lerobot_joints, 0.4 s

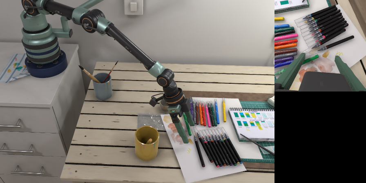R joints -64 87 34 31 -6, 303 610 785, 21 42 -88, 93 -36 5, 80. Camera 868 447 1462, -75 -3 -66, -5 100 0
{"j1.pos": -63.6, "j2.pos": 87.2, "j3.pos": 33.5, "j4.pos": 31.0, "j5.pos": -5.8, "grip.pos": 100}

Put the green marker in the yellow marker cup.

{"j1.pos": -63.6, "j2.pos": 87.4, "j3.pos": 34.4, "j4.pos": 31.0, "j5.pos": -5.8, "grip.pos": 100}
